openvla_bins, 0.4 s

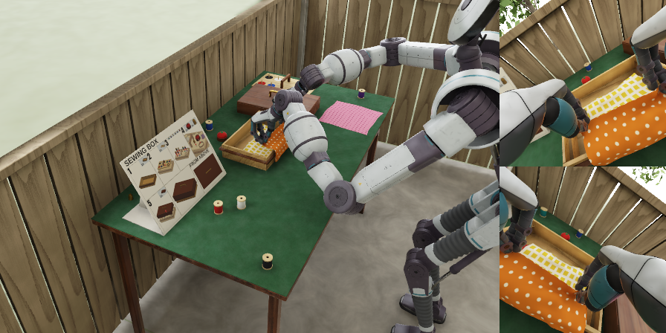R 148 -212 2126, -1 83 55, -89 -26 38, 0, tips 21 42 153, 31 60 154, 6 57 153. L 59 -118 1990, 2 79 61, 89 26 -37, 0, tips 20 -51 153, 31 -61 154, 6 -61 154. Base. Camera 1158, 1 -81 -58

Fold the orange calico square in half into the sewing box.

104 127 143 128 128 128 0 128 128 128 128 128 128 128 128 128 104 128 142 128 128 128 0 128 128 128 128 128 128 128 128 128 128 128 128
